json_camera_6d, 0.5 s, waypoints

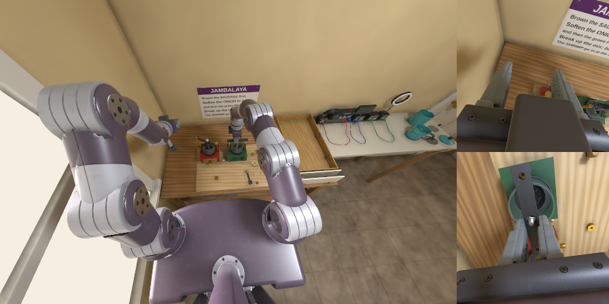R 47 -80 957, 0 53 85, 8 85 -53, 20. L -273 -142 723, -13 -39 91, 99 -13 8, 60. Base. Camera 1838, 0 -52 -85
{"right": {"position": [0.047, -0.080, 0.957], "rotation": [0.997, -0.069, 0.040, 0.080, 0.845, -0.528], "gripper": 0.020}, "left": {"position": [-0.273, -0.142, 0.723], "rotation": [-0.087, -0.911, -0.404, 0.988, -0.131, 0.082], "gripper": 0.060}, "base": [0.000, 0.000, 0.000]}

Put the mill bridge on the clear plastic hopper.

{"right": {"position": [0.047, -0.077, 0.961], "rotation": [0.997, -0.064, 0.033, 0.072, 0.848, -0.526], "gripper": 0.007}, "left": {"position": [-0.274, -0.142, 0.723], "rotation": [-0.082, -0.911, -0.404, 0.989, -0.126, 0.082], "gripper": 0.060}, "base": [0.000, 0.001, 0.000]}
